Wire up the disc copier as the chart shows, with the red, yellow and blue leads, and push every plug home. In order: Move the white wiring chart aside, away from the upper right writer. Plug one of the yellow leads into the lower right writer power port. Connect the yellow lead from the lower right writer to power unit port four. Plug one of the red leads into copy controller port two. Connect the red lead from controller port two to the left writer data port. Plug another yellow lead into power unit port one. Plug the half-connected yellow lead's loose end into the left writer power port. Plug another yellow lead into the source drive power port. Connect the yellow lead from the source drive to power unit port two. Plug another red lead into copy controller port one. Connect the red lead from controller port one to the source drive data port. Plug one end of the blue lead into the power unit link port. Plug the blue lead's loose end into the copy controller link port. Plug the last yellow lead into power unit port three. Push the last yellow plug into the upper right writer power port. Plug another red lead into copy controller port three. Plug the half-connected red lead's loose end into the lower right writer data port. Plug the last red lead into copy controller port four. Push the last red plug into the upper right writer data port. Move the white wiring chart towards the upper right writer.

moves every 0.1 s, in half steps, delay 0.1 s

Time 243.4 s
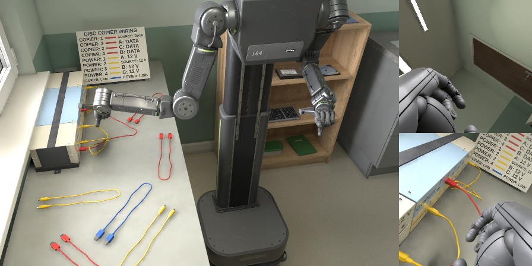C538 R398714542475597497487500599013t514521590i514558591m505536562r491534556l482533550e489676520 L600680480488549414533584543013t514479590i515442591m505464563r491466555l482467550e616663599

hold
hold
R499496498502498501500
R492488492508490502500
R483478479515478506500
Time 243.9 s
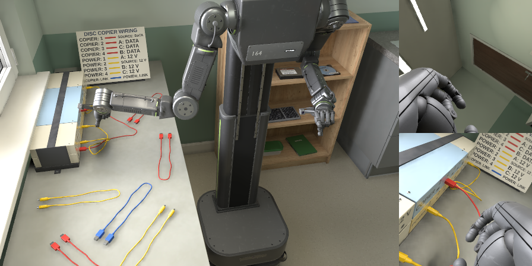C538 R398714542475597497487499599013t514521590i514558591m505536562r491534556l482533550e488676520 L600680480488549414533584543013t514479590i515442591m505464563r491466555l482467550e616663599

R477468463525464509500e511506522
R472460445534450511500e514508533
R474454422542436512500e516510540
R481456395548424513500e520510547
